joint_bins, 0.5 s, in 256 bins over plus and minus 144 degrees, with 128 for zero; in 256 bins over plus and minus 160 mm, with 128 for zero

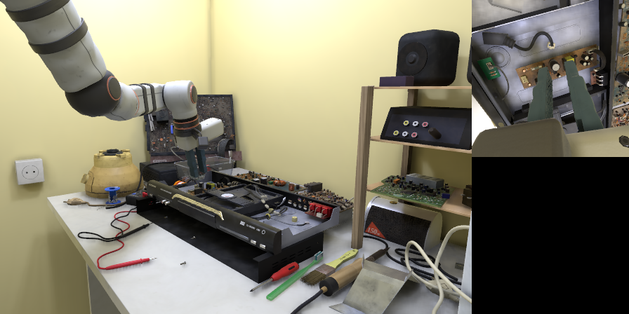R joints 27 8 65 3 -77 -57, 529 -295 853, 27 -8 -96, 77 -58 26, 19. Torso joints 867. Camera -353 -533 1070, 97 14 -19, 15 -99 0

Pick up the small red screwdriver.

116 138 145 136 116 149 45 128
